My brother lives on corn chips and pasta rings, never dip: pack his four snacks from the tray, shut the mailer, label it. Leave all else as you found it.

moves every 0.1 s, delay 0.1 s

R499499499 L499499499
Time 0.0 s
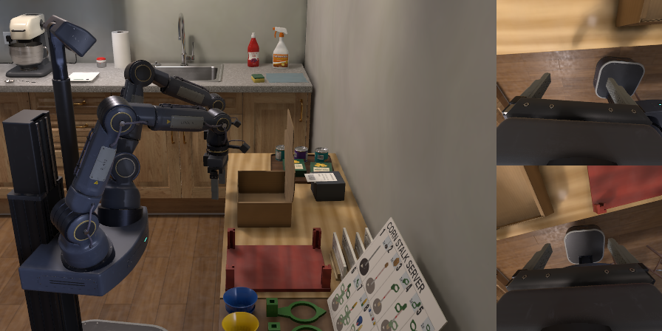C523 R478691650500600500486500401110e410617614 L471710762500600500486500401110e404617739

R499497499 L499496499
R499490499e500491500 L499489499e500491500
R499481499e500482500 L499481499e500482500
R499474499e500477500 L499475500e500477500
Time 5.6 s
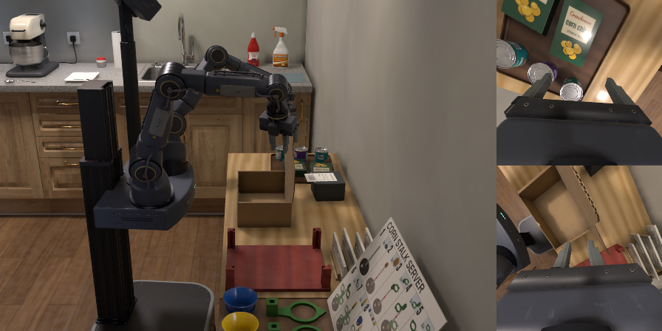C523 R528663667508595529591505459032e444603656 L543711811503598478404497473106e468620822

R512501473503483497500 L517508484497516498500
R514502473503482497500 L515511486498515498500
R514503474503482497500 L512513488498512498500
R512505477503484497500 L506509493499507499500
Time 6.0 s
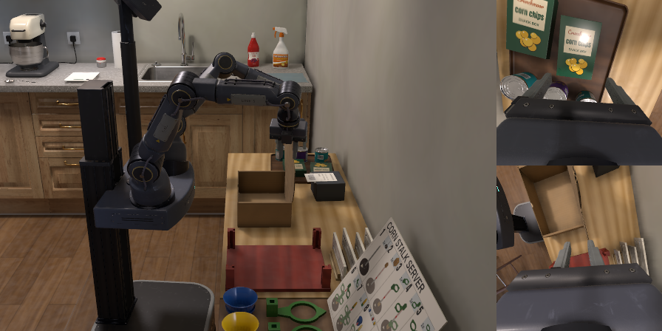C523 R534664656503594534599502484032e454609652 L550715804500597475400499495106e476627822

R510505482502487498500
R505504490501492499500
L499499500
hold
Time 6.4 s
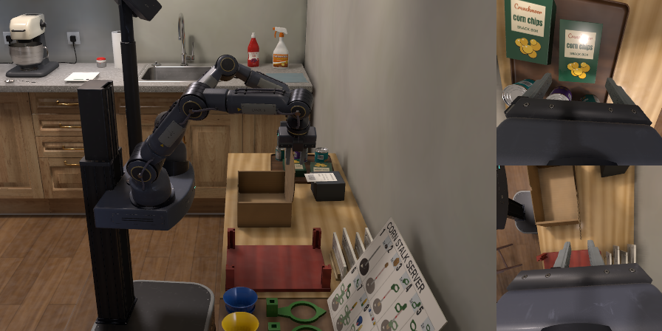C523 R538666649499593538600500501032e462616648 L551717803500597474400499499106e479629822

R499499500
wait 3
R498499500 L498498500
R498498501
hold
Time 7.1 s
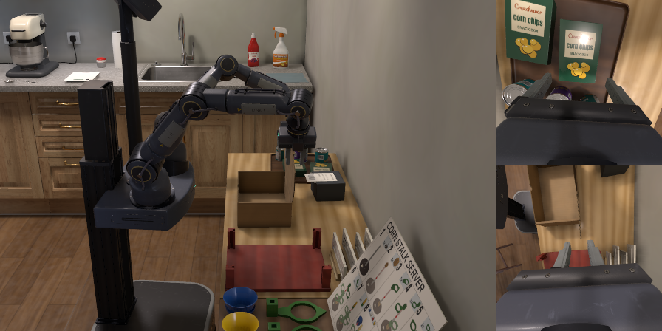C523 R538666649500593537600500500032e462616648 L551717803500597474400499499106e479629822

R499499500
hold
hold
L501513498500501499500
L503526496
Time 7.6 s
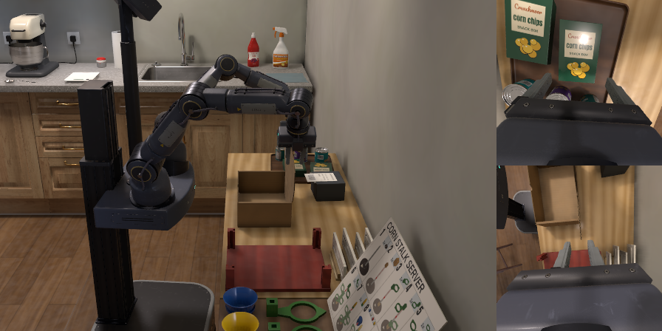C523 R538666650500593537600500500032e462616648 L551717803500597474400499499106e479629822

L502532494500501500500
L500527494
L499516496
hold
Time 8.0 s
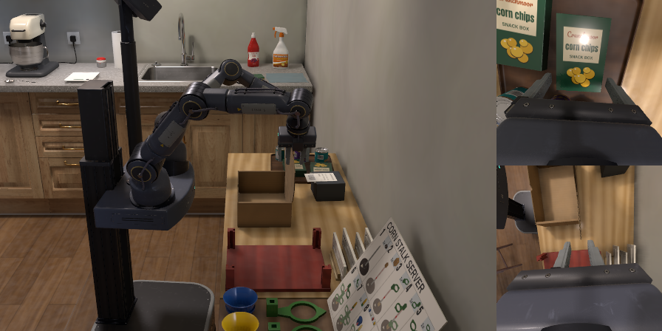C523 R538666650500593537600500500032e462616648 L552728801500597474400500501106e483635822

hold
L499499500500500500480
hold
hold
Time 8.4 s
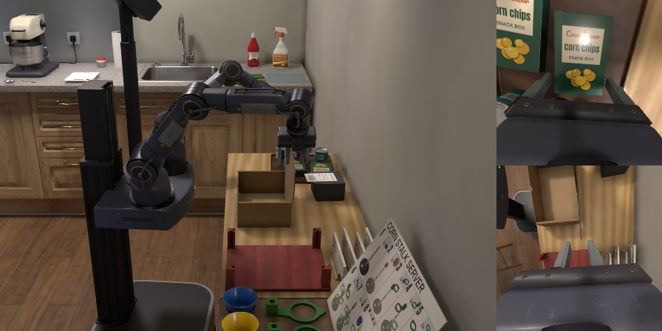C523 R538666650500593537600500500032e462616648 L552730801500597474400500501106e483635822

hold
hold
hold
hold
L499499500500500500497
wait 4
L493486496500498500497
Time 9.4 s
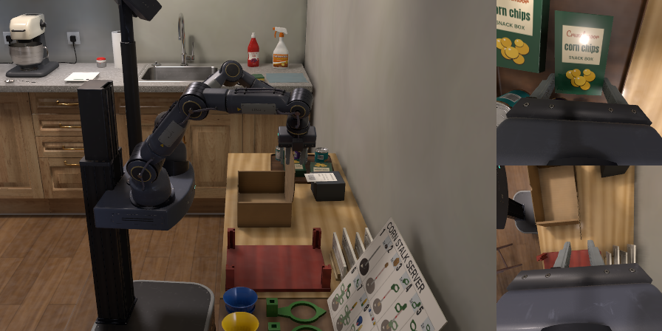C523 R538666650500593537600500500032e462616648 L552730801500597474400500501088e483635822

L486473492500495501497
L474468484500491502497
L463471478499487503497
L457474474499484503497
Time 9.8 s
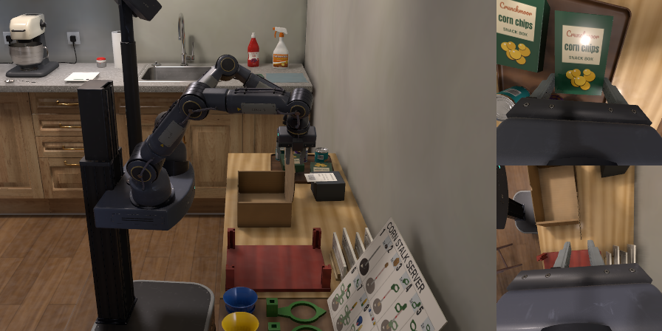C523 R538666650500593537600500500032e462616648 L546722797500597474400498493088e478627821

L456477473499483503497
L455479471499483504497
L456480470499483504497
L459482467499482503497
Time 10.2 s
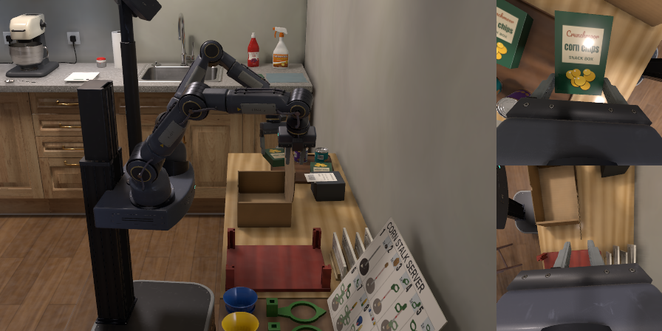C523 R538666649500593537600500500032e462616648 L528712786503596474405494469088e462612817

L461483464499482503497
L465485462499482503500
L471486460500482502497
L477488457500481501497
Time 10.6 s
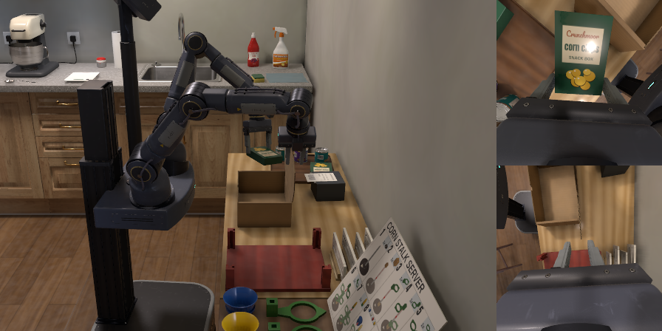C523 R538666649500593537600500500032e463616648 L512705771506596474417490445088e449604811

L483490456500481501500
L488492453501481500500
L494493451501481500500
L497496449501481499500
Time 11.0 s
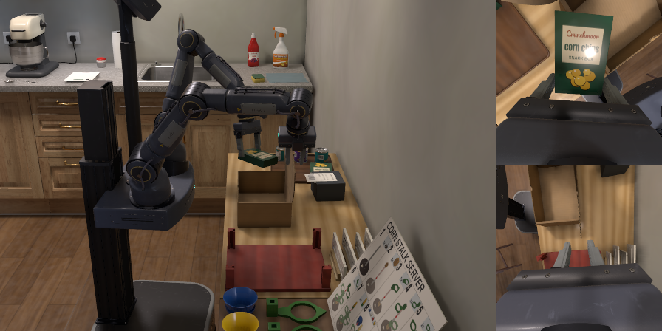C523 R538666649500593537600500500032e463616648 L504701752512597478435491424088e446601806

L500499450502481499500
L501504450502481499500
L501508449501481498500
L501514449501481498500
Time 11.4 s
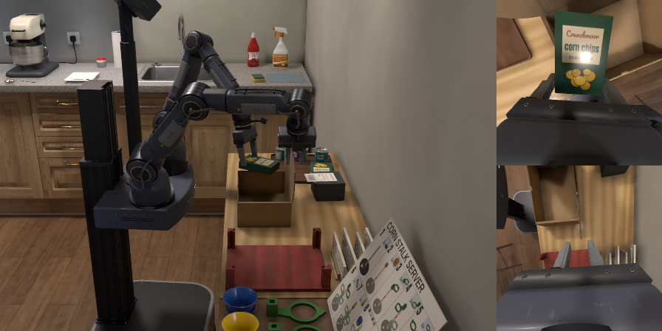C523 R538666649500593537600500500032e463616648 L504701731518597485459494409088e455601792

L502519451502482498500
L504525453502483498497
L505529458501485498497
L506533464501488498497
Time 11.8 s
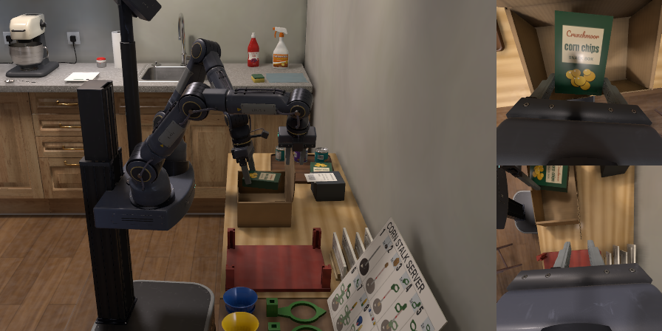C523 R538666649500593537600500500032e462616648 L505709709523597494484498401088e463604768

L506535471501490498497e513524455
L504532481500493498497
L503526491500496499497
L501520496500499500497
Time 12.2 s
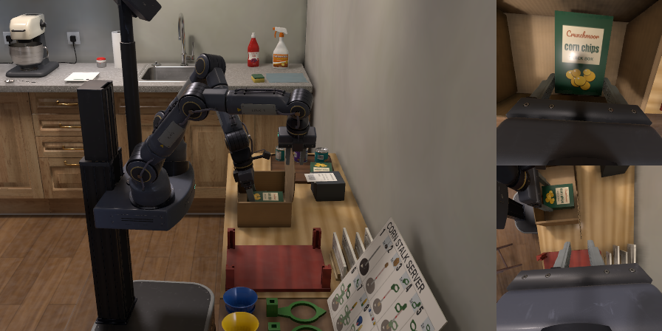C523 R538666649500593537600500500032e462616648 L508723696526597500499500400088e467614749

L501515498499500500497
L500508501499500499497
L499502502500500499497
L499499501500500500497
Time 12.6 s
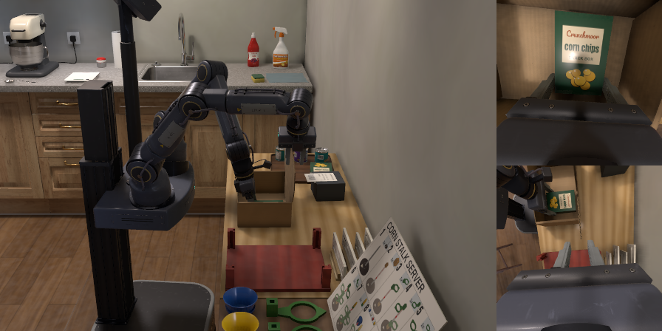C523 R538666649500593537600500500032e462616648 L508730695526597500500500400088e469617744

L499499500500500500497
L499499501500500500522
hold
hold
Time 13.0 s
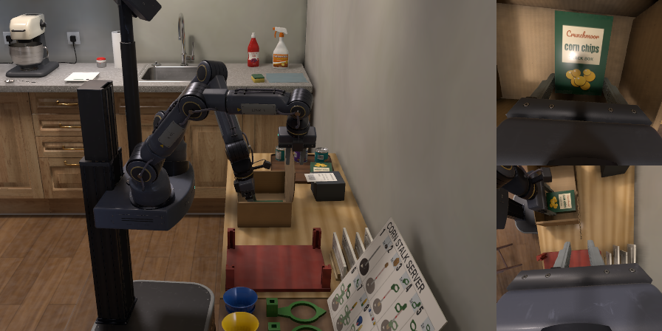C523 R538666649500593537600500500032e462616648 L508730695526597500500500400088e469617744

hold
hold
hold
L500497501
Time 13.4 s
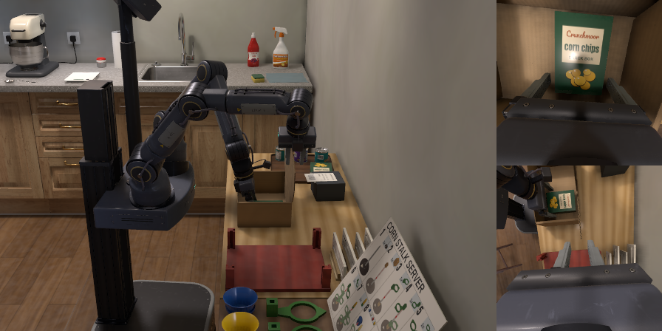C523 R538666649500593537600500500032e462616648 L508730695526597500500500400110e469617744

L500485505500498500500
L500471511499496501500
L500462522499493501500
L500461533499489502500
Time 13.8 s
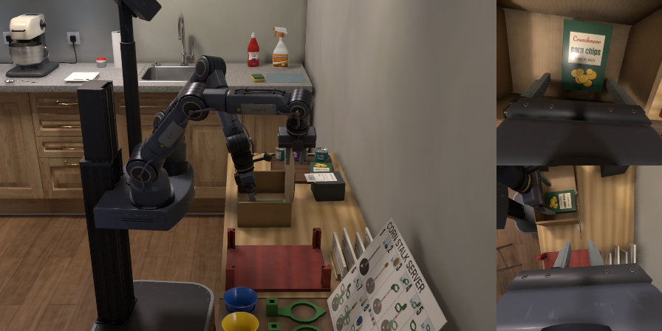C523 R538666649500593537600500500032e462616648 L508722698525597500504499400110e467614748

L501464542499486503500
L502470547498485503500
L503475550498485502500
L503479551497485502500
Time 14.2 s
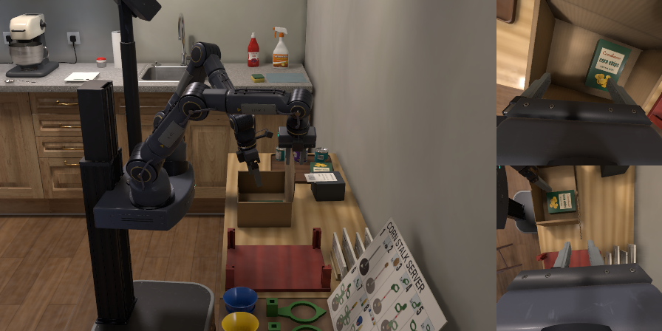C523 R538666649500593537600500500032e462616648 L509708716522598503524497403110e462605764

L503483553497485503500
L504487555497484503500
L505490556497484502500
L505492556497484502500
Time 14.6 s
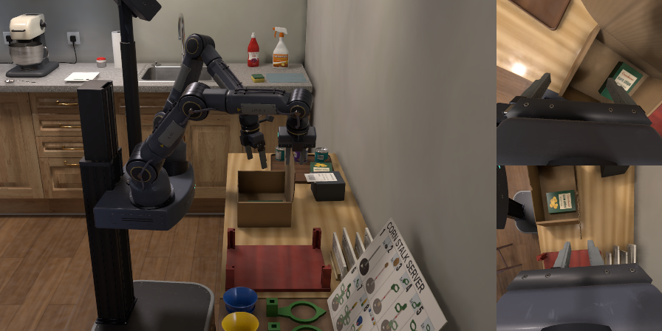C523 R538666649500593537600500500032e462616648 L511701738517598503546494411110e456600781

L508495555497484502500
L512496553496484502500
L519497550496483503500
L526497546497482503500
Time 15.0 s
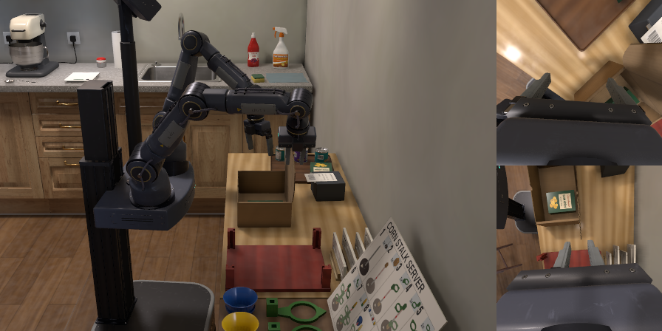C523 R538666649500593537600500500032e463616648 L516699761514599500565491425110e450599793

L535499540498482503500
L540500532499482503500
L545502524500482503500
L549505517501483502500
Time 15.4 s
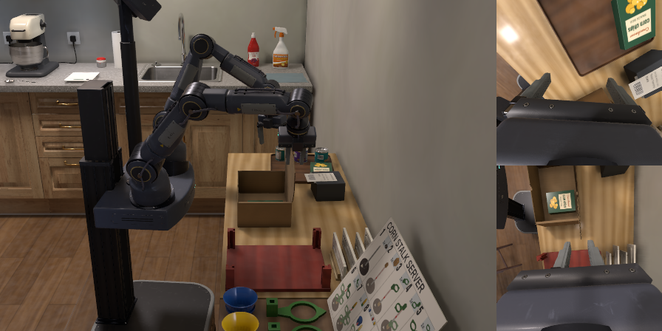C523 R538666649500593537600500500032e462616648 L532699777508600500584493446110e458602794

L551508511502484502500
L553511506503484501500
L553514502504485501500
L550517499505486500500
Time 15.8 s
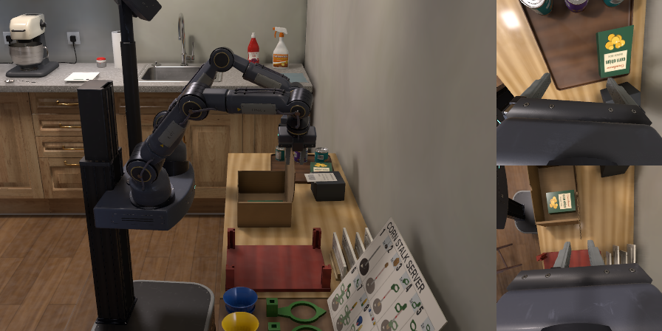C523 R538666649500593537600500500032e462616648 L554703781504600505594498467110e477613787

L549521497506486500500
L547523497507487499500
L536522498506490499500
L524519498504494499500
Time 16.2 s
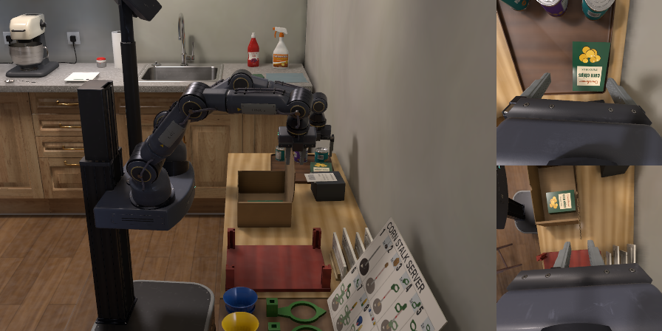C523 R538666649500593537600500500032e462616648 L575712780501599515599501486110e495634778

L511511500502497498500
L503503500
hold
hold
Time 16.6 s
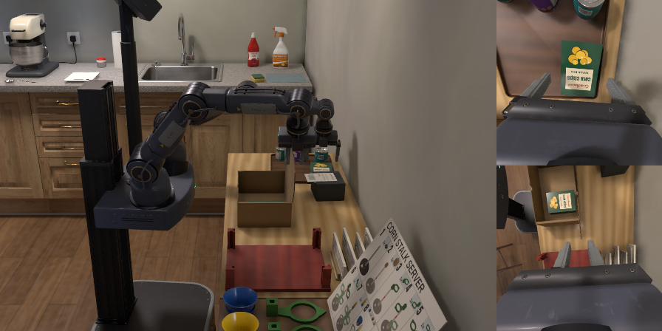C523 R538666649500593537600500500032e462616648 L579716779502598517600500490110e501645775

L500513502500499500500
L501527503
L501533505
L500528505
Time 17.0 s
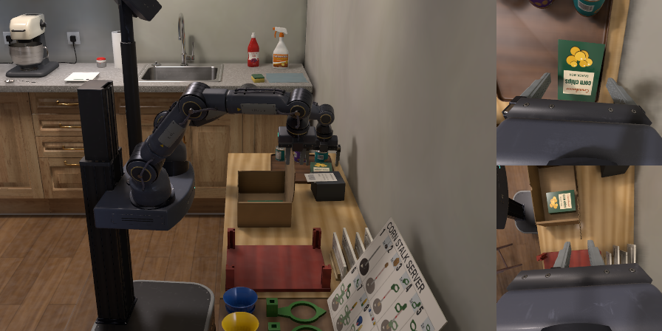C523 R538666649500593537600500500032e462616648 L580724780502598517600500491110e502648775

L499516503
L499505501
hold
L499499501500500500476
hold
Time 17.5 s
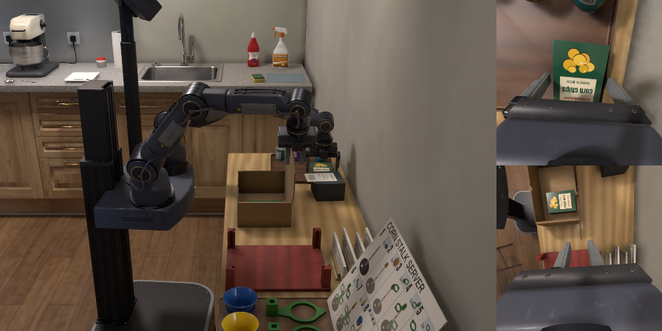C523 R538666649500593537600500500032e462616648 L580730781502598517600500491110e503651775

hold
hold
hold
hold
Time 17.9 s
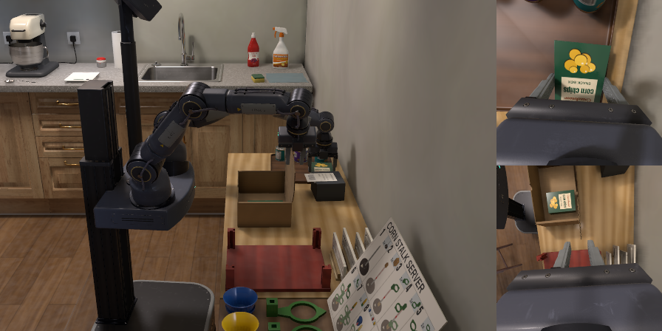C523 R538666649500593537600500500032e462616648 L580730781501598517600500491088e503651775

hold
L499499500500500500497
hold
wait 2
L493485501499501500497
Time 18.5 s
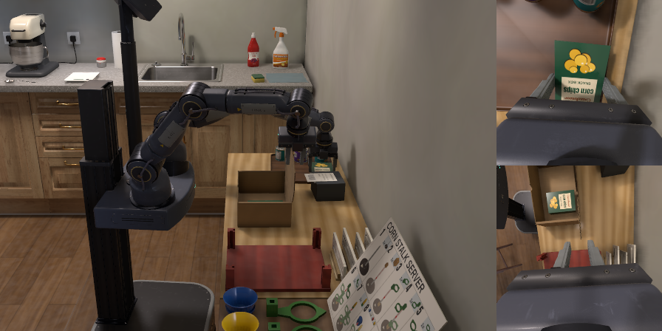C523 R538666649500593537600500500032e462616648 L580730781501598517600500491088e503652775

L486471502497504501497
L474462503494508502497
L462463503492511503497e474450523
L453464503491514503497
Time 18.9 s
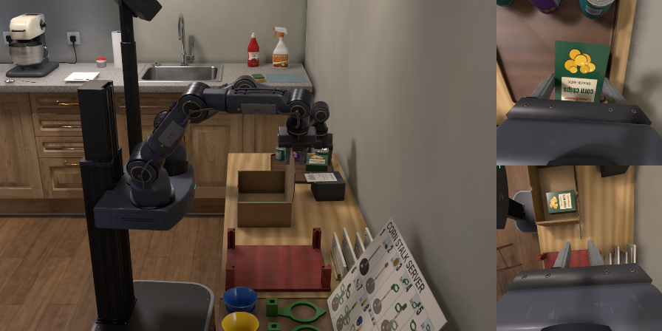C523 R538666649500593537600500500032e462616648 L573719782501599511599501483088e499640778

L451470502492515503497
L449475499493516503497
L447478496494517503497
L446482492496517502497
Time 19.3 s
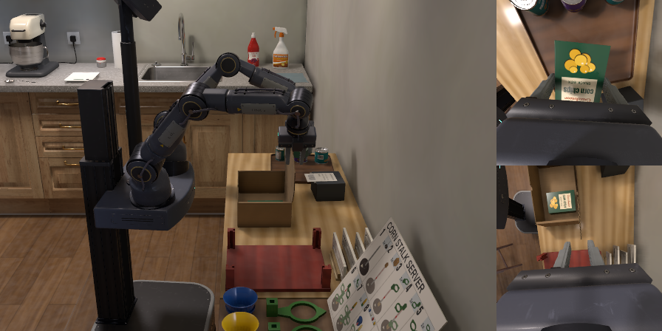C523 R538666649500593537600500500032e462616648 L552706782498600500592502461088e483619789

L447486486498517500497
L448490478499518500497
L451493473500518499497
L456495466501518498497
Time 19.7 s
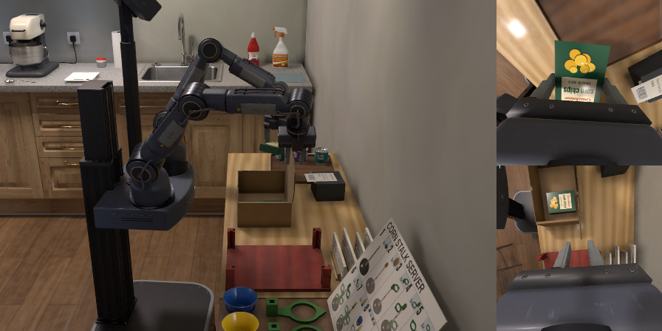C523 R538666649500593537600500500032e462616648 L530701775498600498579500438088e466606794

L462496461502517498497
L469497455503517498497
L476497451503517497497
L483497447503518496497
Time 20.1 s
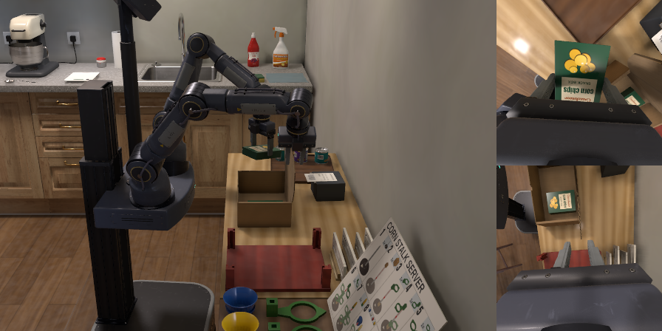C523 R538666649500593537600500500032e463616648 L515700757502600502560500420088e456601793

L490498446503517496497
L496501445502517496497
L500504444502516496497
L503507444502516496500
